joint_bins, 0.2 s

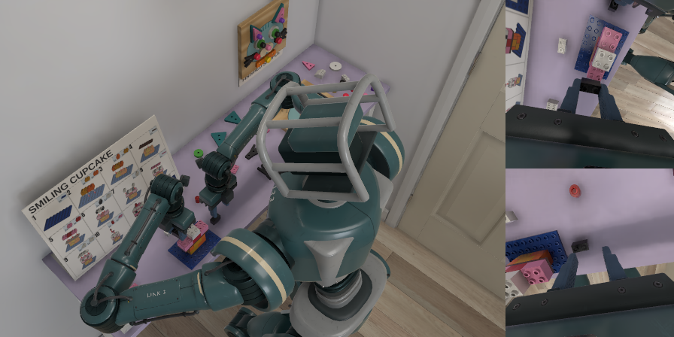R joints 83 12 -101 106 -100 80 93, 348 22 58, 0 1 -100, 5 -100 -1, 42. L joints 68 52 -70 128 81 -100 -7, 347 184 126, 0 0 -100, -99 -16 0, 30. Torso joints 383. Base. Camera -244 543 1322, 39 -44 -81, -74 -67 0

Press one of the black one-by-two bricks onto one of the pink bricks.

128 128 128 128 128 128 128 98 127 121 124 132 123 128 120 0 128 128 128 128
